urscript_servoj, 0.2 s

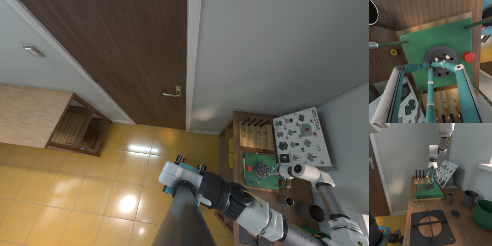R joints 45 105 -73 105 -86 60 119, 290 -550 116, 0 0 -100, 47 89 0, 5, tips 0 -8 199, 8 4 199, -8 5 200. Torso joints 438. Base. Camera 30 9 1138, 34 15 -93, 39 -92 -1
servoj([0.7832, 1.8334, -1.2824, 1.8335, -1.5070, 1.0543, 2.0692])
rq_move(248)
set_thumb([0.000, -0.008, 0.199])
set_index([0.008, 0.004, 0.199])
set_middle([-0.008, 0.005, 0.200])
set_torso([0.438])
set_base([0.000, 0.000, 0.0000])

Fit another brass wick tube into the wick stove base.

servoj([0.7792, 1.8294, -1.2875, 1.8314, -1.5109, 1.0445, 2.0714])
rq_move(255)
set_thumb([0.000, -0.001, 0.197])
set_index([-0.002, -0.001, 0.195])
set_middle([0.003, -0.001, 0.195])
set_base([0.000, 0.000, 0.0001])
